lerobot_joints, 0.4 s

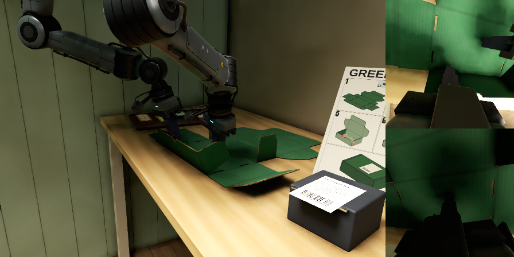R joints 15 4 -38 60 -29 -54 58, 434 -16 17, 12 18 -98, 10 -98 -17, 0. L joints -11 13 -36 94 2 -61 41, 336 78 50, 27 -11 -96, 5 -99 13, 0. Torso joints 631. Base. Camera 11 -723 322, 41 87 -28, 90 -43 0
{"right_j1.pos": 15.4, "right_j2.pos": 3.6, "right_j3.pos": -38.1, "right_j4.pos": 60.1, "right_j5.pos": -28.6, "right_j6.pos": -54.4, "right_j7.pos": 58.0, "right_grip.pos": 0, "left_j1.pos": -11.0, "left_j2.pos": 12.9, "left_j3.pos": -35.8, "left_j4.pos": 93.6, "left_j5.pos": 1.7, "left_j6.pos": -61.1, "left_j7.pos": 40.6, "left_grip.pos": 0, "t1.pos": 631.1, "forward.pos": 0.0, "left.pos": 0.0, "turn_left.pos": 0.0}

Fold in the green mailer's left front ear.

{"right_j1.pos": 15.4, "right_j2.pos": 3.6, "right_j3.pos": -38.8, "right_j4.pos": 59.0, "right_j5.pos": -27.6, "right_j6.pos": -53.3, "right_j7.pos": 57.6, "right_grip.pos": 0, "left_j1.pos": -12.0, "left_j2.pos": 12.6, "left_j3.pos": -28.6, "left_j4.pos": 94.8, "left_j5.pos": -5.0, "left_j6.pos": -61.6, "left_j7.pos": 40.2, "left_grip.pos": 0, "t1.pos": 630.5, "forward.pos": -0.1, "left.pos": 0.0, "turn_left.pos": 0.0}
